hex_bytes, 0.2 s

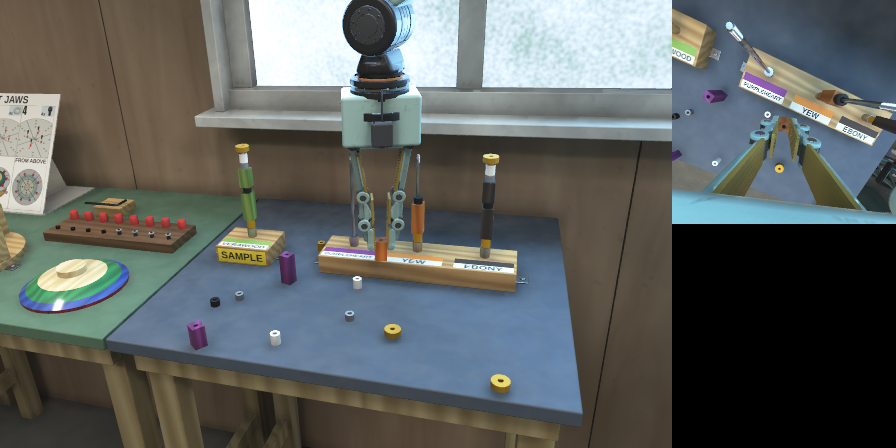R 56 412 877, -1 100 1, 100 1 -1, 19. Base. Camera 515, -2 41 91, 100 5 0

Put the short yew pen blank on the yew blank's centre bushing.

8568535CB8087FE838EEF800800800
